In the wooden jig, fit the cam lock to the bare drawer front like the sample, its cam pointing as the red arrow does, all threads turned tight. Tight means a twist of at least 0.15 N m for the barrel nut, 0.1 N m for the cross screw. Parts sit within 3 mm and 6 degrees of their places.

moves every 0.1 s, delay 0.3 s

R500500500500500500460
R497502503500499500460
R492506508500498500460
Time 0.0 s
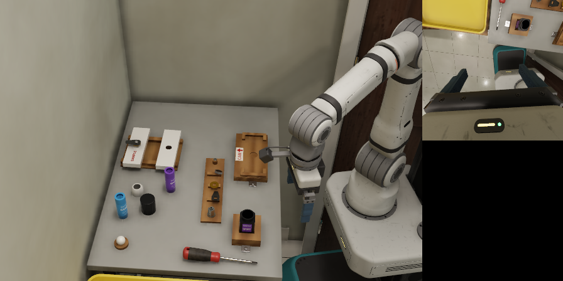C544 R545750454499600500486500599110e615682517

R482513516500497500460
R471520525500495500460
R465525531500493500460
R464527532500492500460
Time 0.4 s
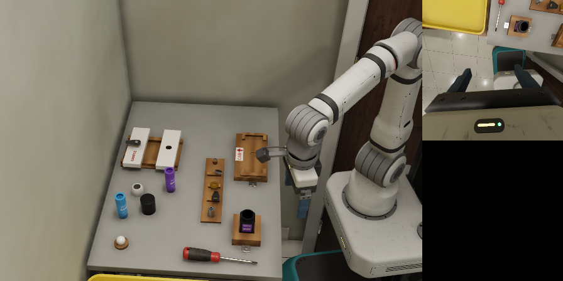C544 R541753458499600500484500599082e614682516

R465528532500492500466
R465529531500493500500
R465530531500493501500
R465531531500492501500
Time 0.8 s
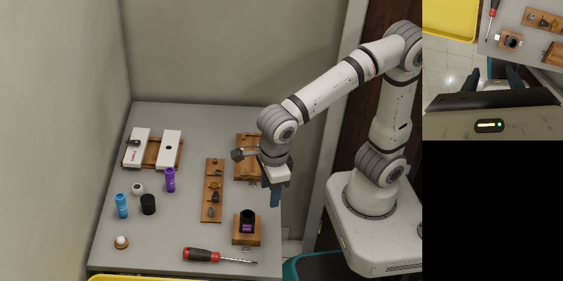C544 R527764471500600500473500596046e607683514

R466532531501492500500
R466533530501493500500
R467534528500493501500
R469536528500492501500
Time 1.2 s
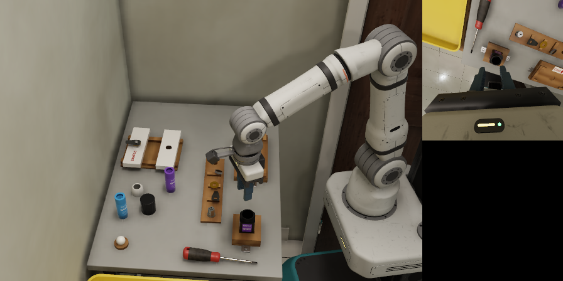C544 R513777485500600499463501593030e596685512

R472537525500493501500
R477536520501494501500
R485530513501495500500
R492521507500496500500
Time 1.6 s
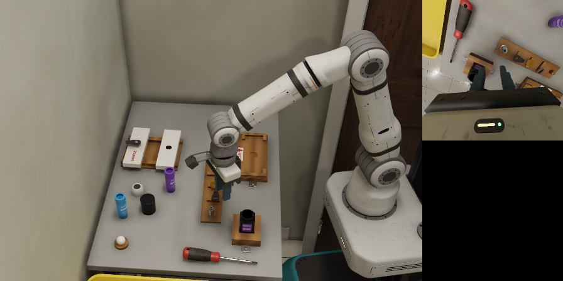C544 R500792496500600499453501588030e581689512

R497512502
R500504501
hold
hold
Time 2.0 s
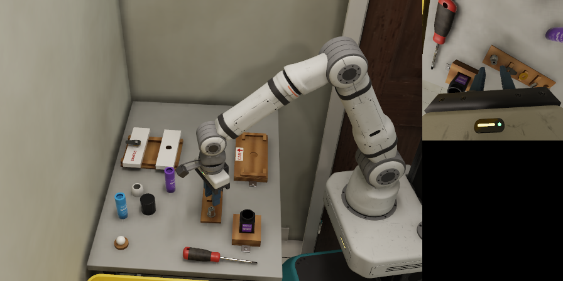C544 R495802500500600500448501586030e573692512

R500500500
R499503500
R499508500501500501500
R498514501
R499517501
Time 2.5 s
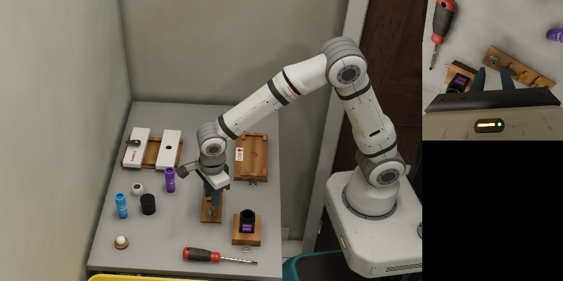C544 R495803500500600500448500586030e573692512

R499519501
R500520500
R500517500
R500513500
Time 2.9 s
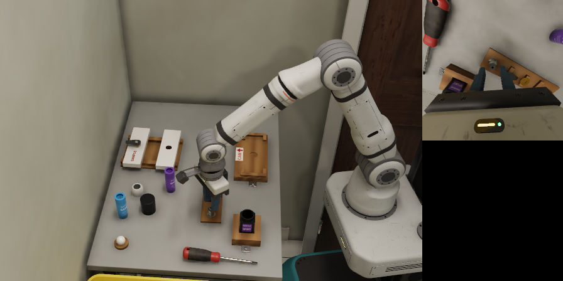C544 R495810501499600501448499586030e569694511

R500507500
R500503500
hold
R500500500500500500470
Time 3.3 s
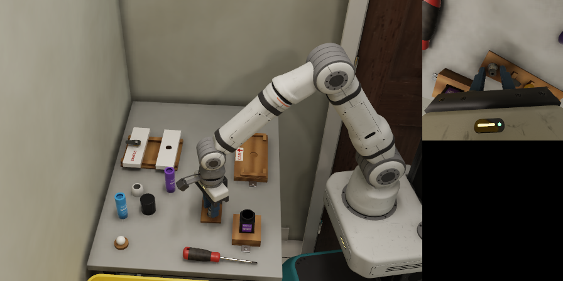C544 R495815501499600501448499586030e566696511

hold
hold
hold
hold
hold
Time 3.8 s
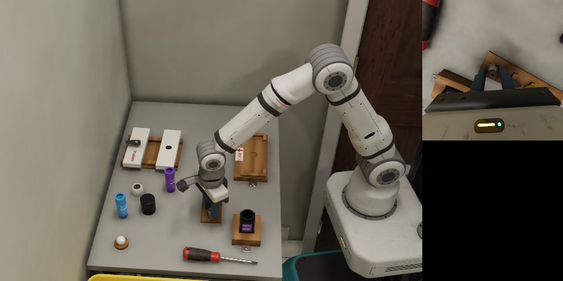C544 R495816501499600501448499586020e566696511

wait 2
R500493500
R501487501
R505479507500503500500
R509474516500507500500
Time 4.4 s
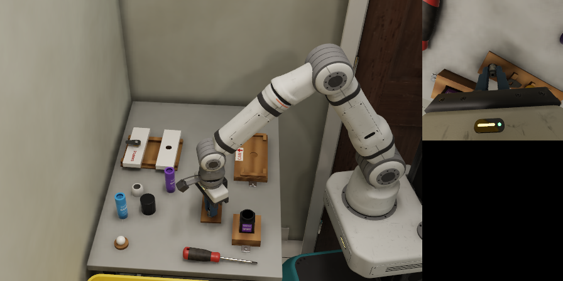C544 R495815501499600501448499586015e566696511

R516475528500510500500
R522481538500512500500
R526489544500512500500
R526494545500512500500
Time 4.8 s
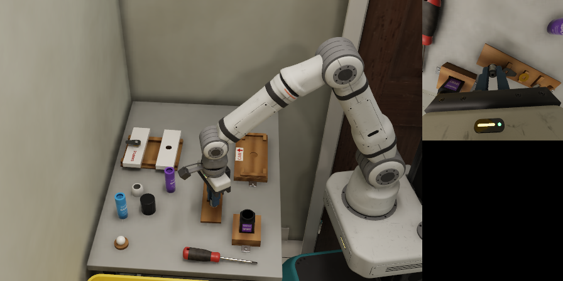C544 R498805507499600500456499590015e574692514

R526498546501512500500
R526500546501512500500
R527500546500512499500
R527501546500513499500
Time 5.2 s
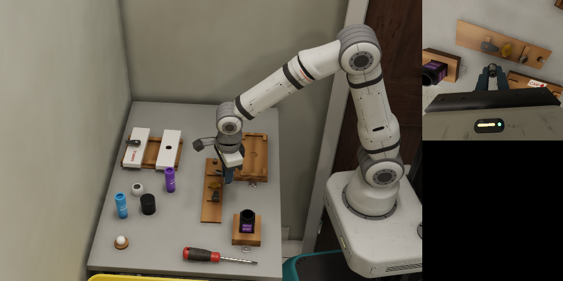C544 R509802526499600500473499596015e585687520

R526503546501513500500
R525506544501512500500
R523512540501511500500
R519517533500510499500
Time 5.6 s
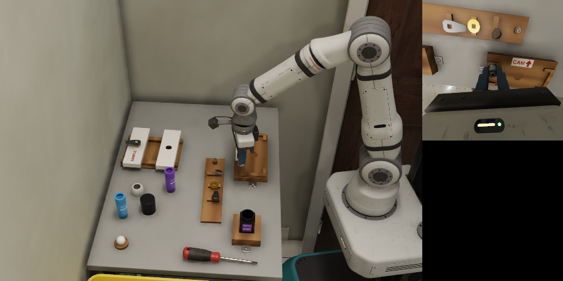C544 R521803545499600500491500600015e592686525

R511516521500507500500
R505513510501504500500
R502508503
hold
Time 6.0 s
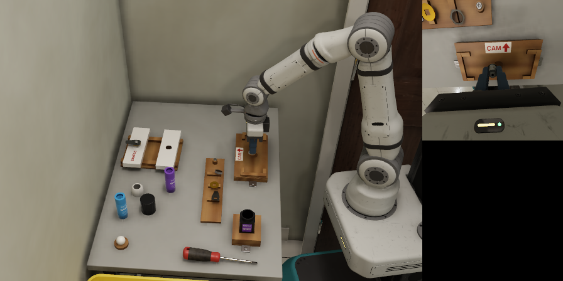C544 R529808559499600500505500600014e592686530

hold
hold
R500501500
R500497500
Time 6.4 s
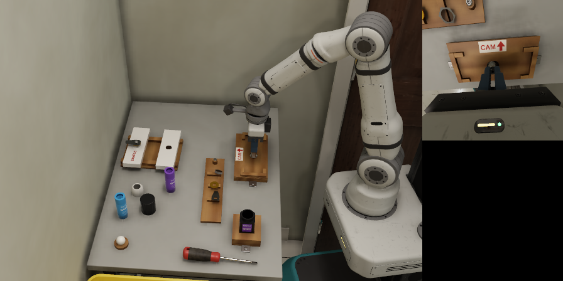C544 R529809559499600501506500600008e591686530

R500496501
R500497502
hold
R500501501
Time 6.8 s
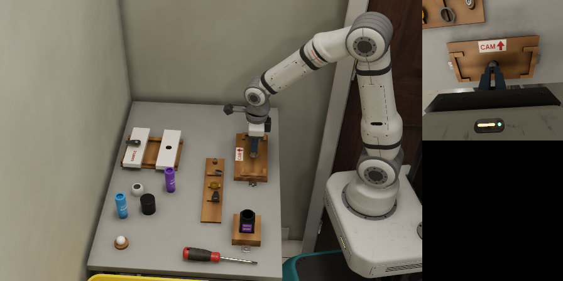C544 R530808560499600501506499600007e592686530

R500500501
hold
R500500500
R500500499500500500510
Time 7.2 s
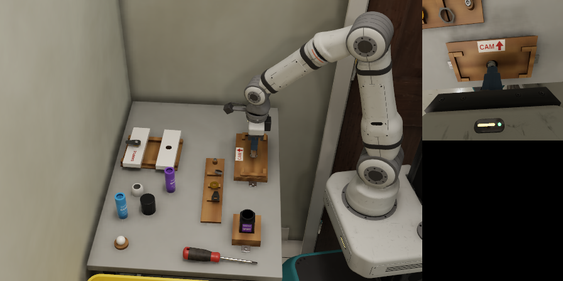C544 R530808560499600501506499600000e592686530

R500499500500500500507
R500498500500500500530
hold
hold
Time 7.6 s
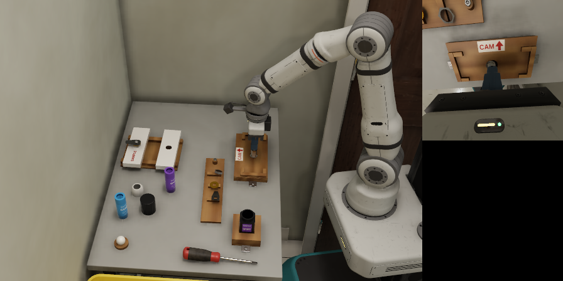C544 R530808560499600501506499600004e592686530

hold
hold
hold
hold
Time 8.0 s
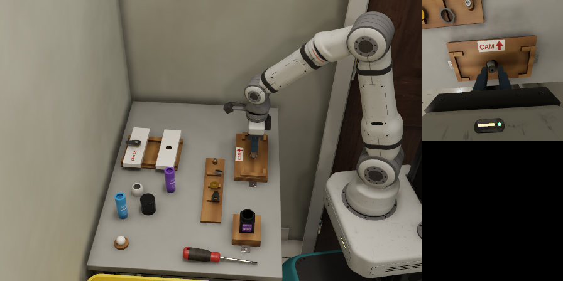C544 R530808560499600501506499600029e592686530

hold
R500502499495500501500
R500505498490500501500
R500508498488500501500
R500509498490500501500
R501508498494500500500
